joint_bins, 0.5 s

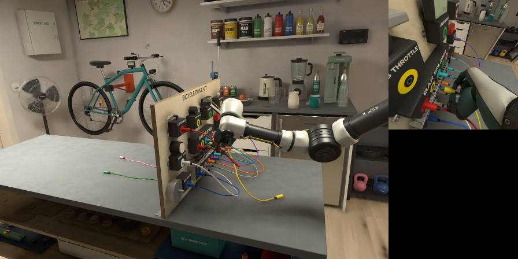R joints 35 33 70 -11 -95 116, 500 -617 168, 44 -19 -88, -57 -82 -11, 1, tips 18 34 106, 19 56 108, 7 46 62, -10 43 56, -22 42 51. Torso joints 413. Base. Camera 688 410 560, -10 -95 -29, -99 12 -5

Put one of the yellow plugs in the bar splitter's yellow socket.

129 128 126 127 129 128 0 128 125 129 127 131 130 128 128 128 128 128 128 128 128 128 128 128 128 128
